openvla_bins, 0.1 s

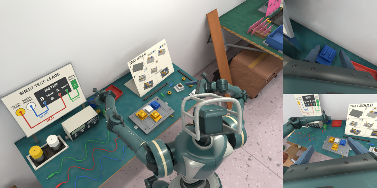R 259 -16 1314, -83 13 54, 30 -72 63, 110. L -358 35 1647, -71 11 69, 46 -67 58, 64. Base. Camera 1362, 4 -64 -77

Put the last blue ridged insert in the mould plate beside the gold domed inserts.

128 128 128 128 128 128 255 126 131 133 128 128 128 148 128 128 128
